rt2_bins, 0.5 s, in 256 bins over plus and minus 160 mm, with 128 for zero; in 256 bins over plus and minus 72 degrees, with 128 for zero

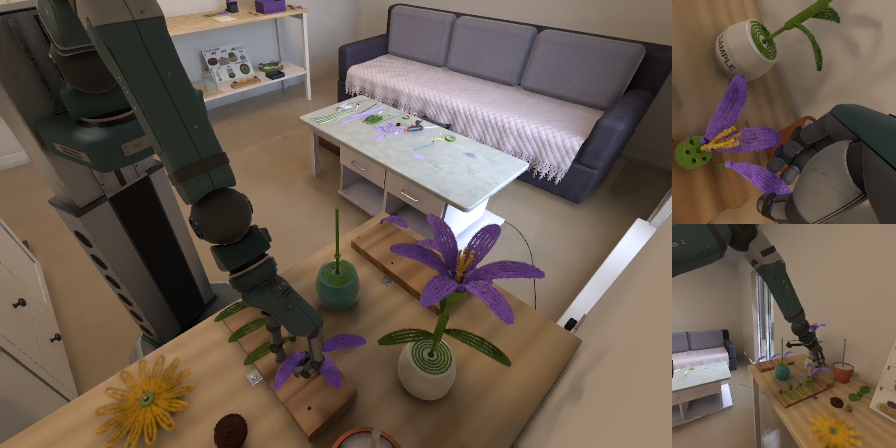R 646 -217 955, 2 -32 -95, 100 5 0, 19, tips 15 30 124, 24 63 125, 6 64 125. Base. Camera 823 -403 1443, -35 66 -66, 88 47 -1

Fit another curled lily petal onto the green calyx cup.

0 125 135 125 130 128 127 211 128 128 128 128 128 128 128 128 128 128 128 128
